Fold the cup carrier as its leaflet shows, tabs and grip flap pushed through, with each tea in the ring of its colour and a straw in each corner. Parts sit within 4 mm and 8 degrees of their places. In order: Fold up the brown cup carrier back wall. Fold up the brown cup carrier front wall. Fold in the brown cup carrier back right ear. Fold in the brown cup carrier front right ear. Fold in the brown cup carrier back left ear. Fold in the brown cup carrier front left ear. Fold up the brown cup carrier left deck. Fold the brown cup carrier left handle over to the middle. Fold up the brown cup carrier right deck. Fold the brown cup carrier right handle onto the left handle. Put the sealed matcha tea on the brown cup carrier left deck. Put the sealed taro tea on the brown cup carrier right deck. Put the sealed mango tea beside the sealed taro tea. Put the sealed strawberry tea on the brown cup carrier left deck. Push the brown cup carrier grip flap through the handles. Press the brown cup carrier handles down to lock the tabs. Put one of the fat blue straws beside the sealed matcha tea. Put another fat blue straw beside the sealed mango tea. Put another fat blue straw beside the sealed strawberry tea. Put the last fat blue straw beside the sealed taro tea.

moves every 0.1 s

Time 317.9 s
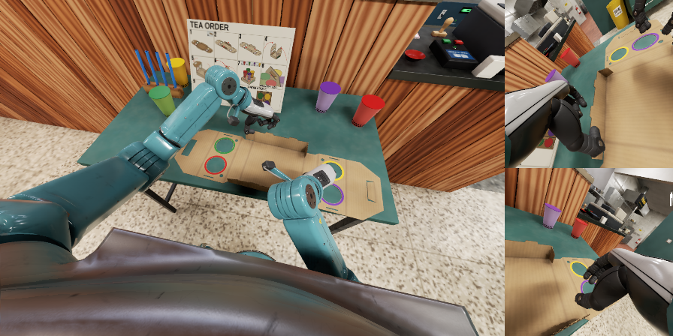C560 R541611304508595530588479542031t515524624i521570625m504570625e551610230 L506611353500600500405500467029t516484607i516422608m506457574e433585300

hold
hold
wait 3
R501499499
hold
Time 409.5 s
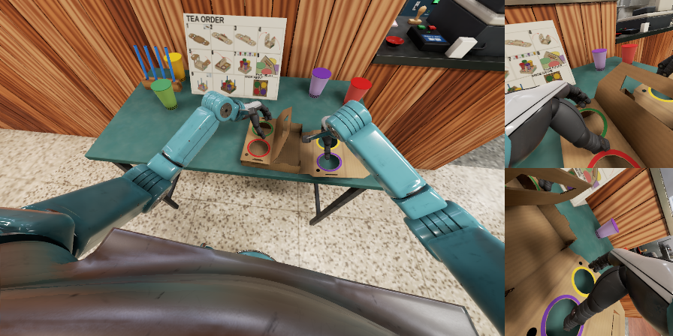C560 R562615343524597497515499599096t515488623i521604625m504606625e590587264 L511616363554583488474503403078t515500624i521407625m504406625e433594291

Re476519492
R500501500e482514494
Lm498508501
hold
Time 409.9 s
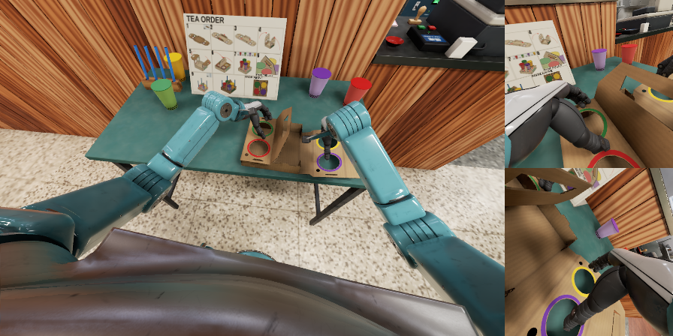C560 R562615343524597497515499599096t515488623i521604625m504606625e583593262 L511616363554583488474503403078t515500624i521407625m504406625e433594291

hold
R507494485500497503500t500504501i500496500m500495500
R516487469500493507500t500510501i500490500m500490500
R522483459500491510500t500512501i500490500m500488500
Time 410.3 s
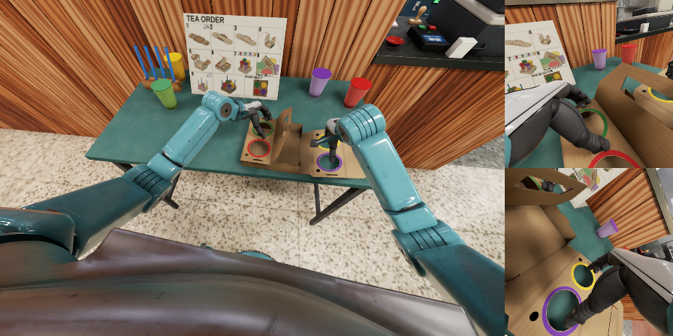C560 R565612337520598498510500599093t516492624i521598626m504601625e588594256 L511616363554583488474503403078t515500624i521407625m504406626e433594291

R523481455500490511500t500513500i500493499m500488500 Lm498508500
R524481452499489511500t499511500i500492499m500489500
R525480451499489512500t500510500i500494500m500496500
R525481452500488512500t500503500i500499500m500499500
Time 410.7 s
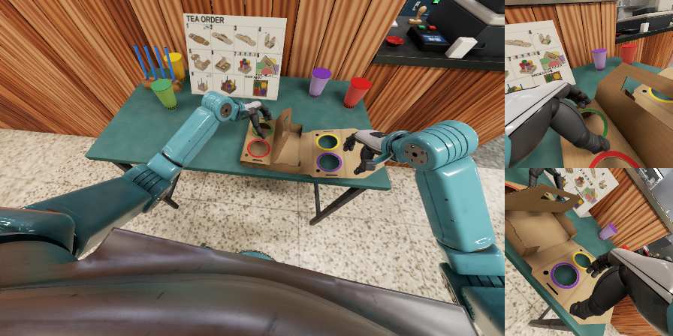C560 R573605320506600500497500600068t515506624i521588625m504588625e603593237 L511616363554583488474503403078t515500624i521407625m504408625e433594291

R523483455501487510500t500503500i500498500m500499500
R516490466505486506500t500515499i500489500m500494500
R510498480509486502500t500499500i500498500m500498500 Lm498506501
R505506491511486499500t500496500m500499500
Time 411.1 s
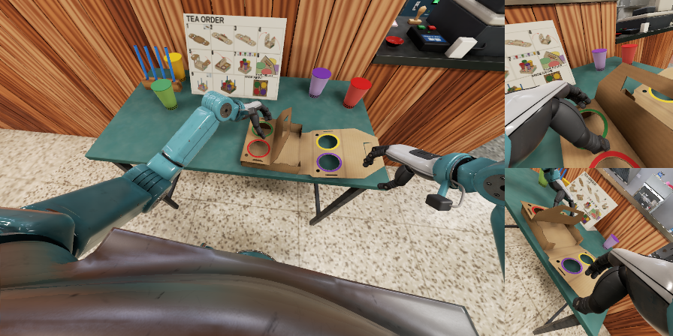C559 R582600303494600508475491596052t515516624i521581625m504585625e611588216 L511616364554583488474503403077t515500624i521407625m504408625e433594291

R502510498513487497500
R500512501514487496500 Lm498505500
R500512501514487496500e489505478
R501511501514487496500
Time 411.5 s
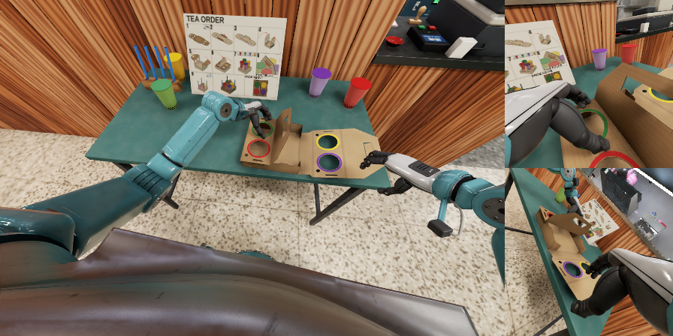C560 R582604303496596527456474586062t515508624i521585625m504586625e608590205 L511616363554583488474503403078t515500624i521407625m504408625e433594291

R501511501514488496500
R501511501514488496500
R501512500514487496500
R501512500514487496500 Lm498504501
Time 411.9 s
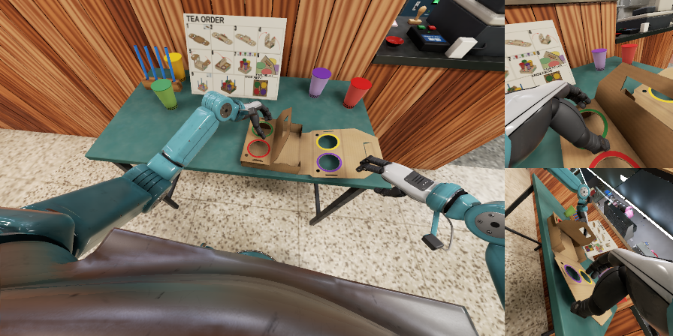C560 R582608304495590543442462572062t515508624i521585625m504586625e606589197 L511616363554583488474503403078t515500624i521407625m504407625e433594291

R501511501514487496500
R501511502514487496500e492506498
R501512502514487496500e488510501
R501512502514487496500e487512504
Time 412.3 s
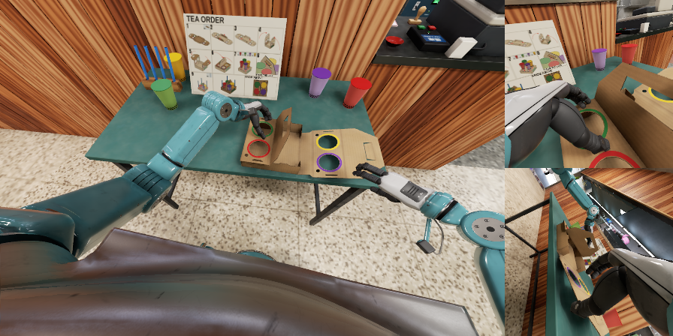C560 R583613305489578561426452548062t515508624i521585625m504586625e602591196 L511616363554583488474503403078t515500624i521407625m504407625e433594291

R501512501514487495500e487513507
R501512501514487495500 Lm498503501
R502512504513487496500
R503510512511489497500
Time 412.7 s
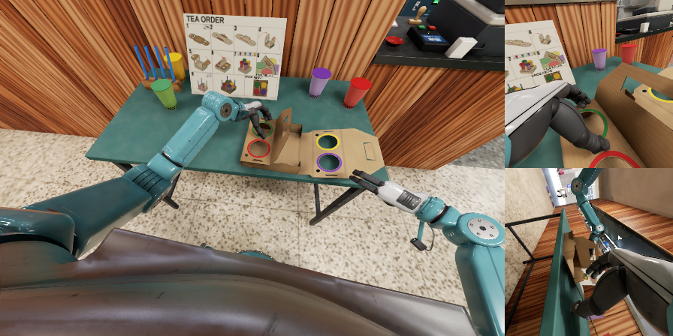C559 R583617306480565573417450522062t515508624i521585625m504586625e597596200 L511616363554583488474503403078t515500624i521407625m504407625e433594291

R504507520508492497500
R505503527
R505501529
R503500519
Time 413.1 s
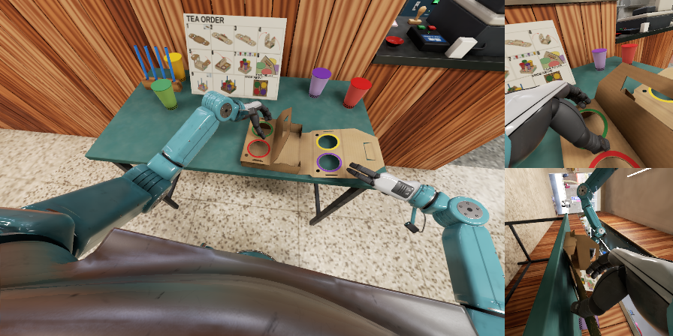C559 R585619316476560576414450512062t515508624i521585625m504586625e598599212 L511616363554583488474503403078t515500624i521407625m504407625e433594291

R501500507
Lm498502501
hold
R500498501t500503500i500497500m500497500
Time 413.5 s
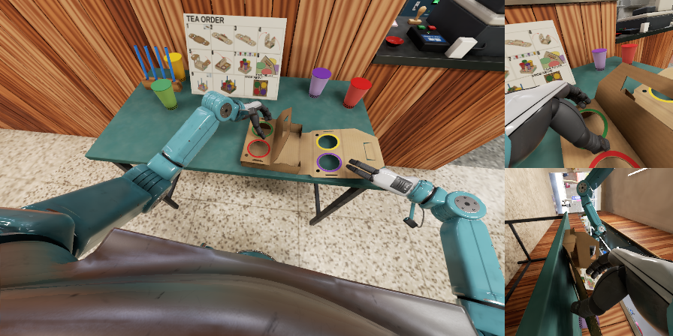C559 R585619318476561576414451513062t515508624i521585625m504585625e598599214 L511616363554583488474503403078t515500624i521407625m504407625e433594291

R497486502500500498500t500506500i500495500m500495500
R493473502500500496500i500495500m500495500 Lm498502501
R487465503499500495500t500505500i500495500m500495500
R482463504499500494500t500504500i500495500m500495500 Lm498501501
